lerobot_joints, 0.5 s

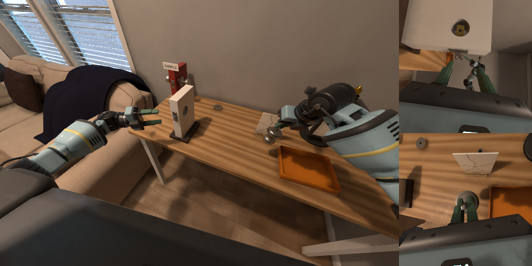R joints 78 34 -47 92 -127 88 35, 620 -205 208, 46 16 -87, 14 -98 -11, 8. L joints 53 54 -39 71 -25 63 -14, 566 322 193, 39 -92 -1, -12 -6 99, 55. Torso joints 475. Base. Camera 145 19 577, 68 17 -71, 24 -97 0
{"right_j1.pos": 78.4, "right_j2.pos": 33.5, "right_j3.pos": -47.2, "right_j4.pos": 92.3, "right_j5.pos": -126.9, "right_j6.pos": 87.7, "right_j7.pos": 35.4, "right_grip.pos": 7, "left_j1.pos": 53.4, "left_j2.pos": 54.3, "left_j3.pos": -38.5, "left_j4.pos": 71.0, "left_j5.pos": -25.1, "left_j6.pos": 62.5, "left_j7.pos": -14.1, "left_grip.pos": 50, "t1.pos": 474.9, "forward.pos": 0.0, "left.pos": 0.0, "turn_left.pos": 0.0}

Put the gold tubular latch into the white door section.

{"right_j1.pos": 78.3, "right_j2.pos": 29.8, "right_j3.pos": -40.1, "right_j4.pos": 85.9, "right_j5.pos": -115.9, "right_j6.pos": 90.1, "right_j7.pos": 44.3, "right_grip.pos": 1, "left_j1.pos": 54.7, "left_j2.pos": 59.9, "left_j3.pos": -34.0, "left_j4.pos": 81.6, "left_j5.pos": -29.4, "left_j6.pos": 62.2, "left_j7.pos": -23.7, "left_grip.pos": 65, "t1.pos": 475.0, "forward.pos": 0.0, "left.pos": 0.0, "turn_left.pos": 0.0}
